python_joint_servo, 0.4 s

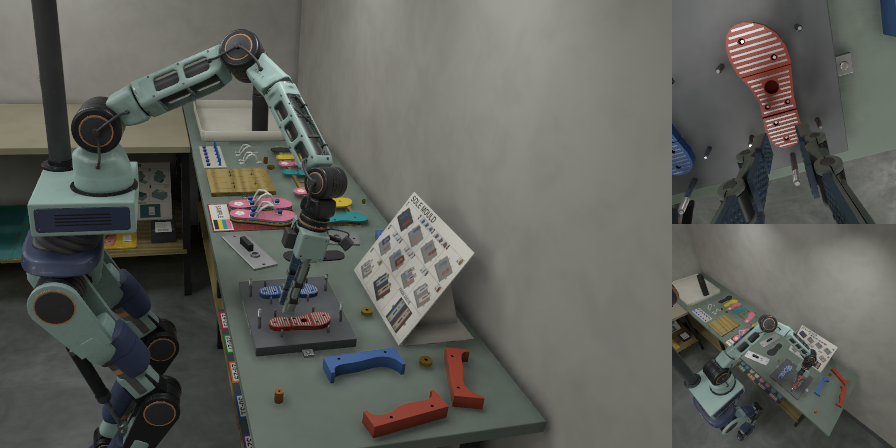R joints 4 58 -44 91 34 57 121, 418 -303 822, -23 -1 -97, 1 -100 1, 27. Torso joints 351. Base. Camera 169 -1477 1559, 25 87 -41, 97 -24 8
arm.servo_j([0.071, 1.014, -0.767, 1.595, 0.590, 0.997, 2.119])
arm.gripper.move(0.027)
torso.move(0.351)
base.move(0.000, 0.000, 0.000)

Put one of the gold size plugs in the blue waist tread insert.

arm.servo_j([0.044, 0.940, -0.782, 1.619, 0.517, 1.009, 2.013])
